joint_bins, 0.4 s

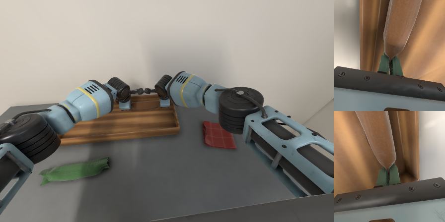R joints 104 0 -105 39 77 -55 -42, 723 -56 22, 46 1 -89, 89 -1 46, 4. L joints 97 13 -85 50 61 -62 -48, 723 137 23, 45 -1 -89, -89 1 -45, 5. Torso joints 453. Base. Head -7 45. Camera 167 -10 511, 71 -9 -70, -12 -99 0

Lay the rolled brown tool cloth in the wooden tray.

128 127 128 127 128 127 127 60 128 129 128 131 127 129 130 60 128 128 128 128 128 128
